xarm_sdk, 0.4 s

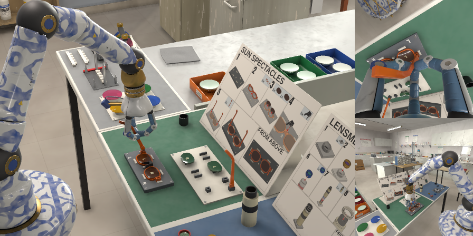R 463 188 78, 3 -6 -100, 83 56 -1, 0, tips 0 -10 132, 12 2 130, -1 2 128. Base. Camera 96 -1145 1033, 29 79 -54, 94 -35 -1
arm.set_servo_cartesian([463.4, 188.2, 78.2, -179.2, 3.7, 124.4])
arm.set_gripper_position(0)
arm.move_thumb(0.0, -9.7, 131.9)
arm.move_index(12.1, 1.9, 130.2)
arm.move_middle(-0.9, 1.7, 128.1)
base.move(0.0, 0.0, 0.0)

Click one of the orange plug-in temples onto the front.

arm.set_servo_cartesian([466.4, 188.3, 83.1, -176.4, 1.1, 123.4])
arm.set_gripper_position(130)
arm.move_thumb(0.0, 13.1, 111.1)
arm.move_index(-20.0, -11.1, 99.7)
arm.move_middle(19.0, -11.1, 102.1)
base.move(0.0, 0.2, 0.0)
